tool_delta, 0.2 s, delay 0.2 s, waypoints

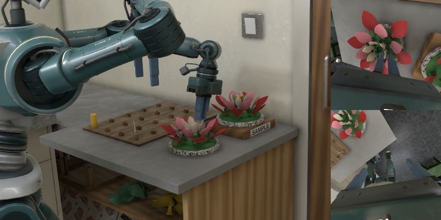R -69 324 1418, 0 100 0, 36 0 -93, 110. L 81 516 1660, -19 97 -16, 72 25 64, 12. Base. Camera 1472, -2 28 96, 100 6 0

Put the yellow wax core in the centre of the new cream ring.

R500500500 L514492483500500501500 B500500500
